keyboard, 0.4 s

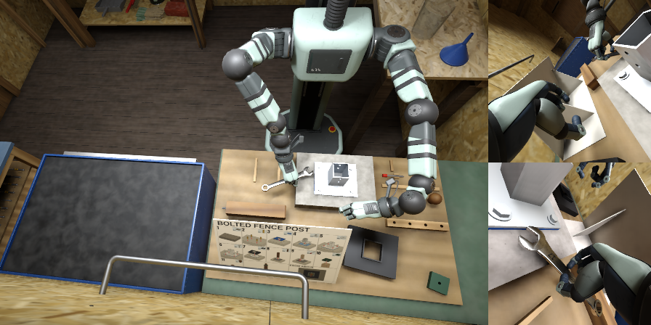R 87 1049 361, -3 100 -3, 33 -2 -94, 7, tips 15 25 91, 15 50 92, 5 38 53, -8 37 47. L 268 976 209, -34 94 -2, 94 34 6, 19, tips 14 -17 91, 14 -62 92, 5 -36 62, -8 -34 55. Base. Camera 1136, -8 92 39, 100 9 0

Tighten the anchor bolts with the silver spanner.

R> d12 q16 l1 x7 L> x1
